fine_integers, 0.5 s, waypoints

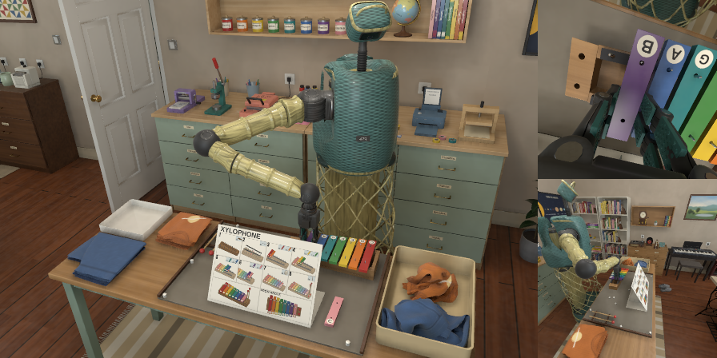R 481 -246 109, 0 0 -100, 33 94 0, 32. Base. Camera 2045 -275 1266, -87 -7 -48, -6 100 -5
48051,-24613,10924,5218,30956,-46,3205,0,0,0

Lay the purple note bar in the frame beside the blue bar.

48051,-24613,10324,5114,30945,-12,4705,9,-26,0
